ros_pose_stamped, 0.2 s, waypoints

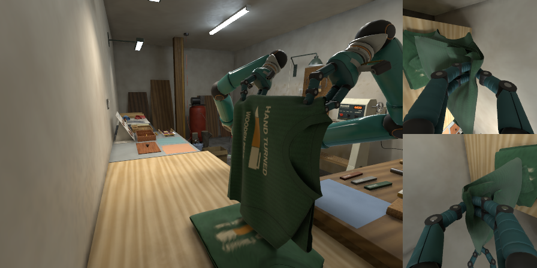R 442 178 446, 78 4 -63, -61 29 -74, 4, tips 0 -12 145, 12 9 145, -12 10 146. L 506 423 445, 72 -20 -66, 64 -18 75, 3, tips 0 15 146, 12 -4 147, -12 -5 145. Base. Camera 970 621 474, -59 -78 -21, -80 60 0
right_pose: {position: {x: 0.4423, y: 0.1784, z: 0.4456}, orientation: {x: -0.544, y: 0.719, z: -0.243, w: 0.358}}
right_gripper: {position: 0.0040}
right_thumb: {thumb_x: 0.0000, thumb_y: -0.0117, thumb_z: 0.1452}
right_index: {index_x: 0.0115, index_y: 0.0088, index_z: 0.1454}
right_middle: {middle_x: -0.0115, middle_y: 0.0099, middle_z: 0.1461}
left_pose: {position: {x: 0.5056, y: 0.4233, z: 0.4453}, orientation: {x: 0.726, y: 0.551, z: 0.249, w: 0.327}}
left_gripper: {position: 0.0030}
left_thumb: {thumb_x: 0.0000, thumb_y: 0.0152, thumb_z: 0.1459}
left_index: {index_x: 0.0115, index_y: -0.0043, index_z: 0.1465}
left_middle: {middle_x: -0.0115, middle_y: -0.0054, middle_z: 0.1454}
base: {forward: 0.0000, left: 0.0000, turn_left: 0.000}

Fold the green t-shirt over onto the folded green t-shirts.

right_pose: {position: {x: 0.4544, y: 0.1748, z: 0.4295}, orientation: {x: -0.550, y: 0.726, z: -0.234, w: 0.341}}
right_gripper: {position: 0.0000}
right_thumb: {thumb_x: 0.0000, thumb_y: 0.0125, thumb_z: 0.1317}
right_index: {index_x: 0.0115, index_y: -0.0090, index_z: 0.1370}
right_middle: {middle_x: -0.0115, middle_y: -0.0093, middle_z: 0.1372}
left_pose: {position: {x: 0.5172, y: 0.4204, z: 0.4302}, orientation: {x: 0.730, y: 0.556, z: 0.241, w: 0.315}}
left_gripper: {position: 0.0000}
left_thumb: {thumb_x: 0.0000, thumb_y: -0.0114, thumb_z: 0.1314}
left_index: {index_x: 0.0115, index_y: 0.0168, index_z: 0.1354}
left_middle: {middle_x: -0.0115, middle_y: 0.0120, middle_z: 0.1361}
